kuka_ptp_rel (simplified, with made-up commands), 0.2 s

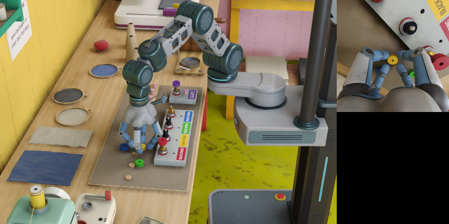R joints 10 -61 32 83 0 65 -33, 503 317 34, 0 0 -100, 11 99 0, 34, tips 0 -27 157, 27 0 158, 0 27 157, -27 0 157. Torso joints 530. Base. Camera 366 1797 1096, 3 -84 -54, -100 -2 -1

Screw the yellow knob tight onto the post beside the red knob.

PTP_REL {A1 0.07, A2 -0.30, A3 -0.27, A4 0.39, A5 0.02, A6 -0.13, A7 0.21}
GRIP(35.2)
